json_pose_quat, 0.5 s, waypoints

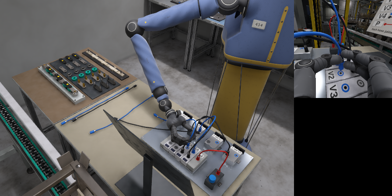R 692 -281 109, 72 68 -15, 69 -72 4, 0, tips 0 -14 159, 15 5 161, -15 12 161. Base. Camera 1529 -247 1087, -73 -23 -65, -31 95 2
{"arm": {"position": [0.692, -0.281, 0.109], "rotation": [0.228, -0.698, -0.294, -0.612], "gripper": 0.000, "thumb": [0.000, -0.014, 0.159], "index": [0.015, 0.005, 0.161], "middle": [-0.015, 0.012, 0.161]}, "base": [0.000, 0.000, 0.000]}

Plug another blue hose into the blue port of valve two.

{"arm": {"position": [0.691, -0.281, 0.090], "rotation": [0.229, -0.701, -0.294, -0.609], "thumb": [0.000, -0.004, 0.153], "index": [0.015, -0.004, 0.155], "middle": [-0.015, 0.003, 0.156]}}
